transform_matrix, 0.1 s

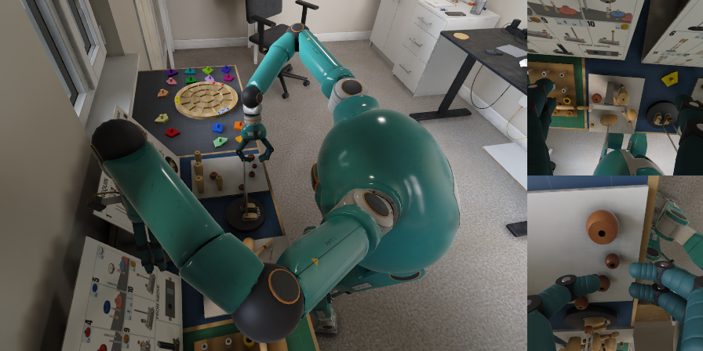R 370 -163 39, -13 34 -93, -94 -33 1, 27, tips 0 -23 129, 12 21 130, -12 21 131. L 499 322 289, 0 0 -100, 36 -93 0, 126, tips 0 75 145, 12 -74 147, -12 -74 147. Base. Camera 258 621 822, 7 -68 -73, -99 -14 4
right matrix: 0.305 -0.944 -0.126 0.370 -0.881 -0.330 0.339 -0.163 -0.362 0.008 -0.932 0.039; gripper: 0.027; thumb: 0.000 -0.023 0.129; index: 0.012 0.021 0.130; middle: -0.012 0.021 0.131
left matrix: 0.934 0.357 0.001 0.499 0.357 -0.934 0.002 0.322 0.002 -0.002 -1.000 0.289; gripper: 0.126; thumb: 0.000 0.075 0.145; index: 0.012 -0.074 0.147; middle: -0.012 -0.074 0.147
base: 0.000 0.000 0.000

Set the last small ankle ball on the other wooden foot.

right matrix: 0.305 -0.944 -0.126 0.373 -0.881 -0.330 0.338 -0.162 -0.361 0.007 -0.933 0.033
left matrix: 0.934 0.357 0.001 0.499 0.357 -0.934 0.003 0.322 0.002 -0.002 -1.000 0.289
